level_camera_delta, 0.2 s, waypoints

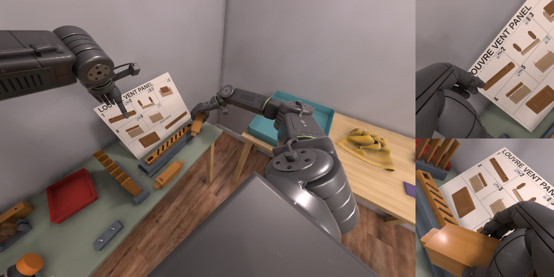R -49 499 538, -33 94 -7, -94 -33 -1, 38, tips 14 13 104, 18 64 105, 3 63 105, -11 62 102, -23 60 92. L -278 277 356, 0 100 0, 65 0 -76, 81, tips 13 10 103, 18 -89 104, 3 -90 105, -11 -90 102, -24 -88 86. Base. Head -41 50. Camera 1435, 0 77 64, 100 0 0

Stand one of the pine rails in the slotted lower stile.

R491489507522485503485t502546479i499472491m501485496r501494498l500497500 L500500500 B500500500
